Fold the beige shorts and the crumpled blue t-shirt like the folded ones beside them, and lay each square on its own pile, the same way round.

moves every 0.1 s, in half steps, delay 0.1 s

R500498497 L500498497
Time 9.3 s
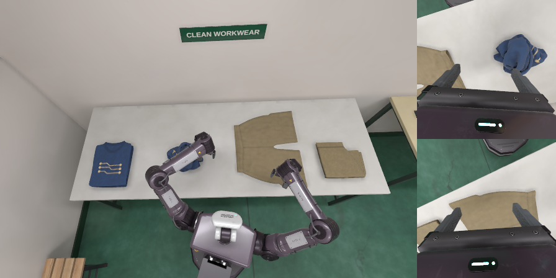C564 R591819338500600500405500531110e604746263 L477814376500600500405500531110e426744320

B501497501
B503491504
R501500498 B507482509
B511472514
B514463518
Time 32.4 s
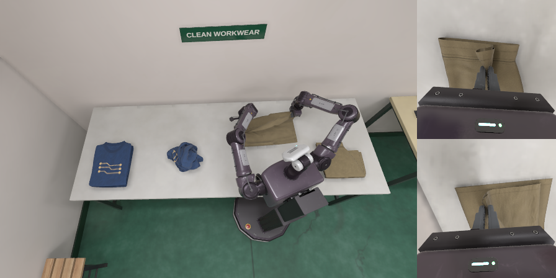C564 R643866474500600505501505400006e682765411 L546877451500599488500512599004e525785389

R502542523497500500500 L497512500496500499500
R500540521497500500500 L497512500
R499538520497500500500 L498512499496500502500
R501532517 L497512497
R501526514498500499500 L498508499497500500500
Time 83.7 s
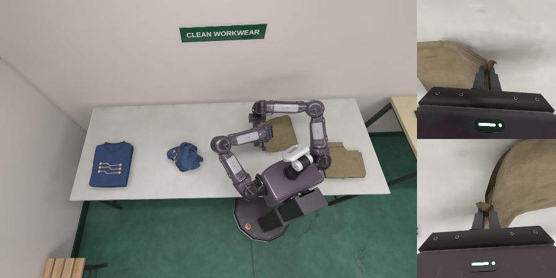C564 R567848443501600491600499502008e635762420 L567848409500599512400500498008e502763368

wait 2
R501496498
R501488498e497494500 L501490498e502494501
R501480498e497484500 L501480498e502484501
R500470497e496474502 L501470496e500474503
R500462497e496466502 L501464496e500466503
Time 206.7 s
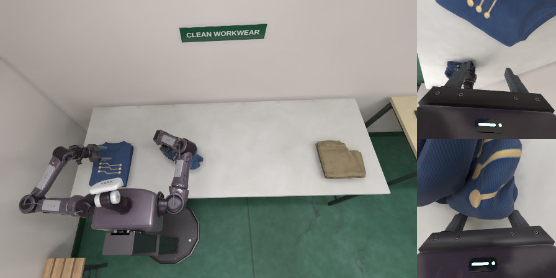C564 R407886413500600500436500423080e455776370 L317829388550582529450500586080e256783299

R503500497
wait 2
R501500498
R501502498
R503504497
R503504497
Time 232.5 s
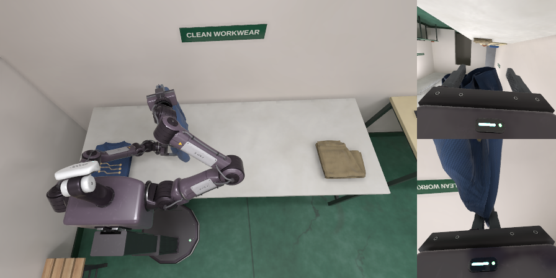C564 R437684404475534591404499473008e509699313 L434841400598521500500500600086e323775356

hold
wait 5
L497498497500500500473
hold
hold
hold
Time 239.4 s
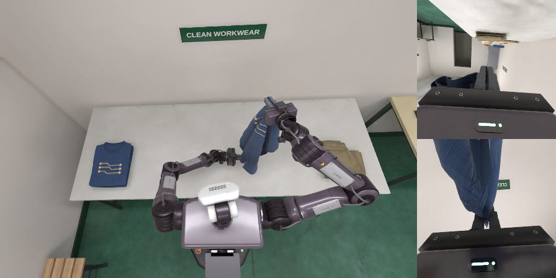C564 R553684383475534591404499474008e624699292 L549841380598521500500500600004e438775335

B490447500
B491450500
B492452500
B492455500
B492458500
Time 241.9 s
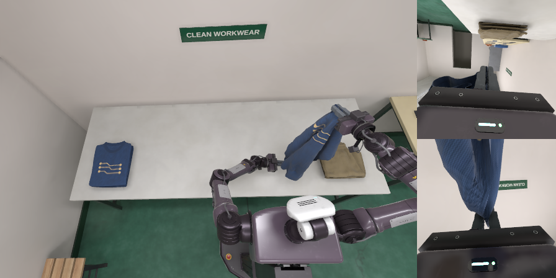C564 R614684372475534591404499474008e685699281 L610841369598521500500500600004e499775324

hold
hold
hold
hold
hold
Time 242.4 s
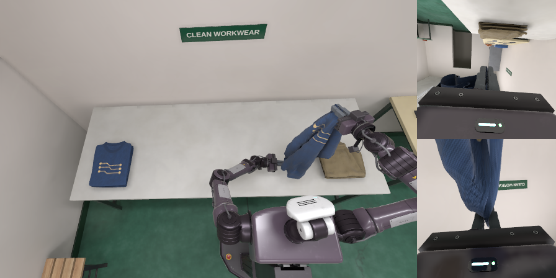C564 R614684372475534591404499474008e686699281 L610841369598521500500500600004e499775324

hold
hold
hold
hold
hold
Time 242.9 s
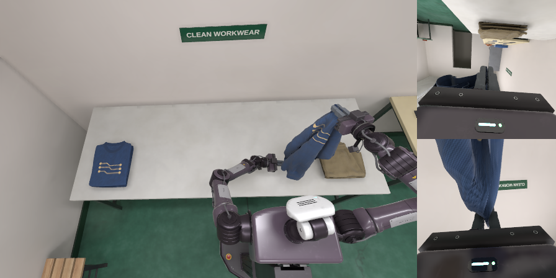C564 R613684373475534591404499474008e685699281 L610841369598521500500500600004e499775324

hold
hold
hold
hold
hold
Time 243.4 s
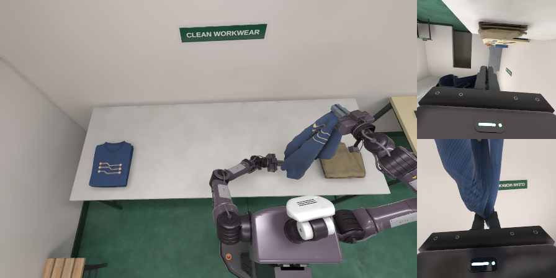C564 R613684373475534591404499474008e686699281 L610841369598521500500500600004e499775324

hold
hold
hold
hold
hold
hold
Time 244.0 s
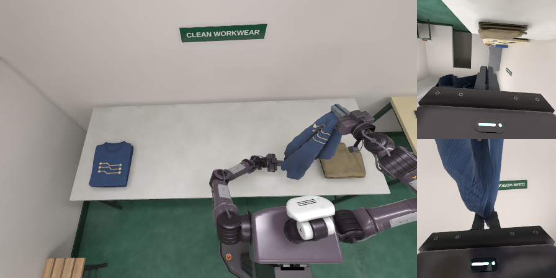C564 R613684373475534591404499474008e685699281 L610841369598521500500500600004e499775324

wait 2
R498498496 L491496498
R500500497 L483494498
R501502496 L477494499500498500500
R501502496499500502500 L472494499
R503502497 L467490498502498501500
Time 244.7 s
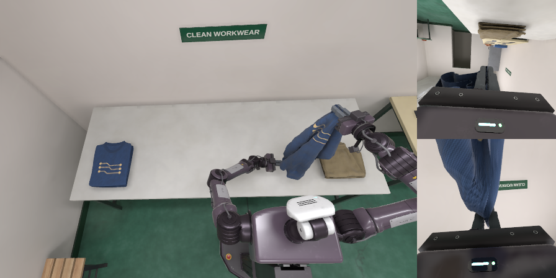C564 R614685372475534591404499474008e686700281 L607841369598521501499500600004e496775324

R504502498497502500500 L463490500500496503500
R505504497497502500500 L457490500
R505504497497500500500 L453488499500496500500
R505506497 L449488501499496502500
R508506497499500502500 L443486501500496503500
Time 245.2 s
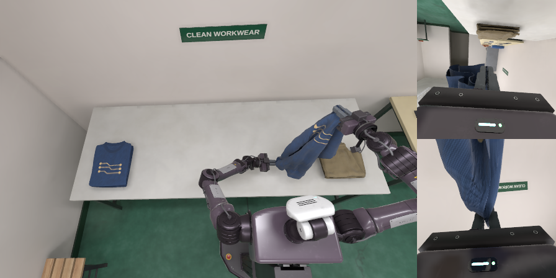C564 R616686373474536590404498473008e687701280 L596838369597523504496500600004e485771324

R511508496496500502500 L439484500502496501500
R511508496496502502500 L436484501499496502500e454476492
R510508498496502502500 L432482502499494502500e453472491
R510510498496500502500 L429480503500494503500
R510512498496500502500 L429480500500494503500
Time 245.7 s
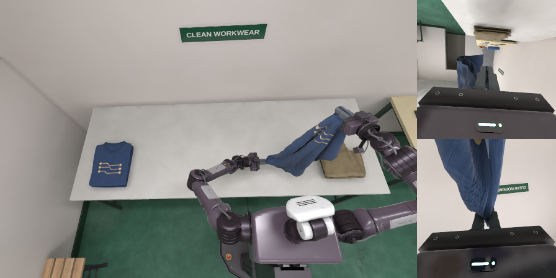C564 R620689373474539588404495474008e688704279 L578834370596526509491501600004e471765321

R511512496 L431478501500494503500
R511514496496500502500 L433478501500496503500
R511514496 L435476502500496503500
R513514498497502503500 L435476502499494502500
R513516498496502502500 L436474501499494502500
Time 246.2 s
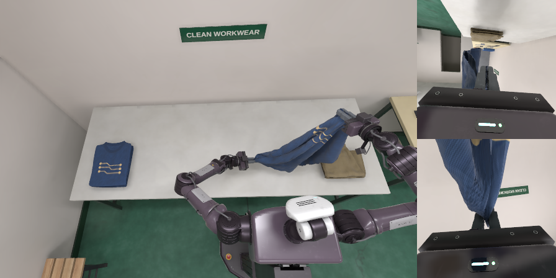C564 R623693373473541587404493473008e690708278 L559828371595529514486500599004e457757315

R510516498496500502500 L436472501500494503500e467468477
R510518498496500502500 L438472502500494503500e468468475
R511520496496500502500 L442470500500494503500e471472475
R511520496496500502500 L445468500500494503500
R511522496496500502500 L445466500500494503500
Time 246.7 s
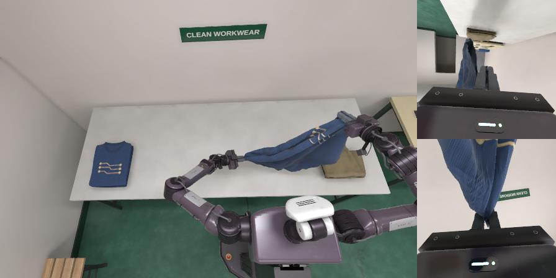C564 R627699373472544585404490473008e691712276 L542821372593531519480500598004e447748307

R511524496496500502500 L445466500499494502500
R510526498497500503500 L449462501499496502500
R508526497497502503500 L452460501500496503500
R510528498496500502500 L453458499500494503500
R510530498496500502500 L456456499500494503500
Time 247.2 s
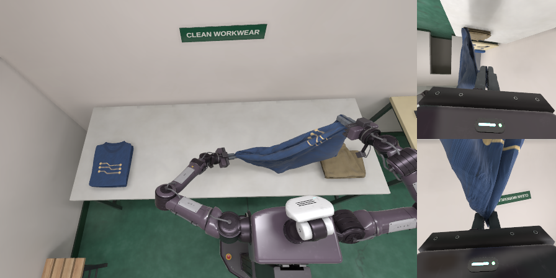C564 R629706373471546584404488474008e693717274 L528810373591534524475500597004e440741297

R508532497496500502500 L459454499500494503500
R508534497496498502500 L462452499499494502500
R508536497496498502500 L462450499499494502500
R508536497497500503500 L463448500500494503500
R508538497497500503500 L467444498499494504500
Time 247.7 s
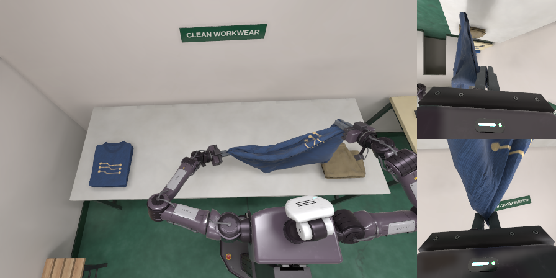C564 R632716374469548582405485473008e694723271 L517797373589536529469500595004e435735286

R508540497496498502500 L470442498497494503500
R508542497496498502500 L470442498499496502500
R505542497496498502500 L473440498499496502500
R505544497496498502500 L474438499500494503500
R505544497497498503500 L474438499500494503500
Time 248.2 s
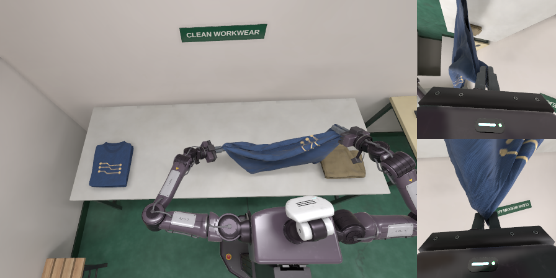C564 R634728374467551580406483471008e694730267 L508781373586539533464500593004e432732275

R507546495496498502500 L477436496497494503500
R507546495496500502500 L479434497497494503500
R505548497497500503500e498522487 L479432497499494502500
R505550497496498502500e498524490 L480432496500494503500
R505548497496498502500e498516490 L481432497500494503500
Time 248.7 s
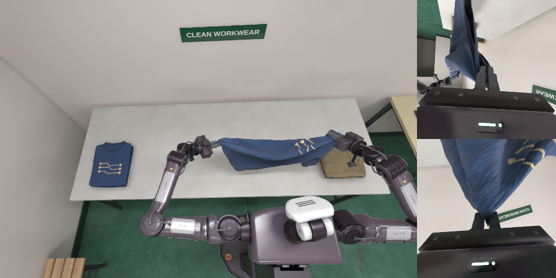C564 R635742374465552577407480471008e694736262 L502763373583542537459501591004e432731269

R507550498496498502500 L483430498499494502500
R505550497497498503500 L484432497499494502500
R505546497497498503500 L484434497500496503500
R504544495496500502500 L487438497500496503500
R504540495496500502500 L490442497499496502500
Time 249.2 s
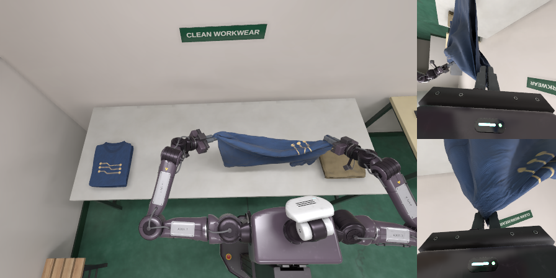C564 R636756374462554575407478469008e693740257 L497745373580544541454500589004e432730267

R503536497 L489448498499496502500
R504534498499498502500 L489452498499496502500
R504530495 L493458496499496502500
R504526495497500500500 L493462496500496503500
R503522497 L493468496
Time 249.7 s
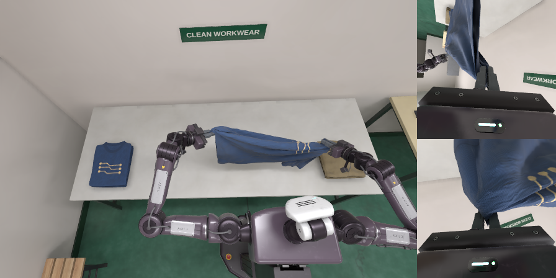C564 R637766374461555574408476469008e693741254 L494732373577546543451500587003e432728270

R503518497499500502500 L495472496500498500500
R501514496499498502500 L495478496500498500500
R500510497e500506503 L497482497500498500500
R503506497 L497488497
hold
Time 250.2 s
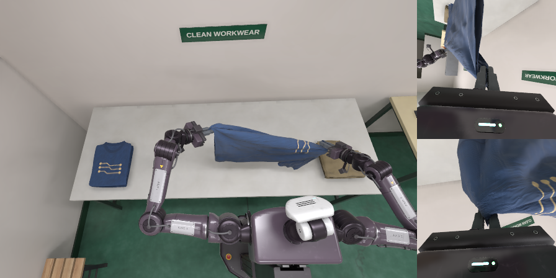C564 R637771374460556573408475469008e693742254 L493726373576547544450500586003e432727272

hold
R500498497
hold
hold
hold
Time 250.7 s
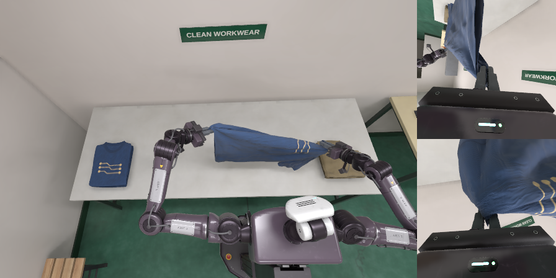C564 R637771374460556573408475469008e693742254 L493726373576547544450500586003e432727272

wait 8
B501500500
B507500500
B518500500
B529500501
B537500501
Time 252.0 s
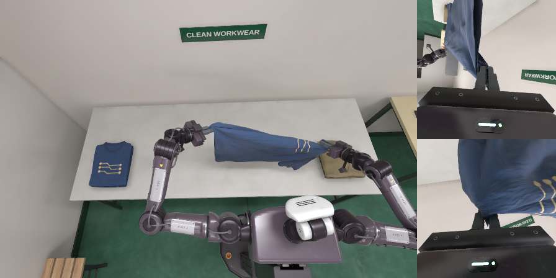C564 R637770375460556573408476468008e693742258 L493725374576547545450500586004e432727276

B542500501
B544500501
B543500501
B540500501
B533500501
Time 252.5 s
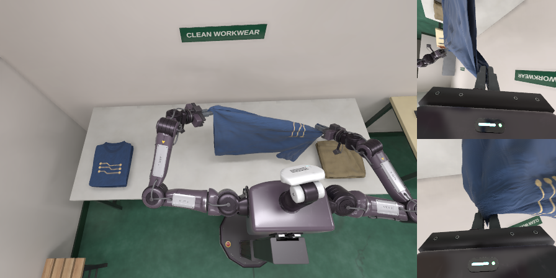C564 R637771402460557572408475468008e693742281 L492726400576547544449501586003e432727298

B524500500
B513500500
hold
hold
hold
